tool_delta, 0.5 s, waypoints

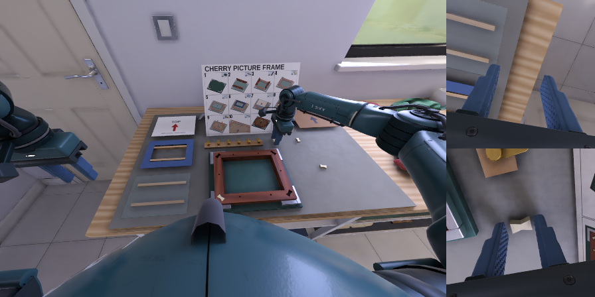R 234 467 479, 0 100 0, -7 0 100, 30. L -352 315 196, 0 100 0, -99 0 -10, 46. Base. Head -4 48. Camera 1319, 0 74 67, 100 0 0

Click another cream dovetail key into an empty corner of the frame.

R501500503500499500470 L500500500 B500500500
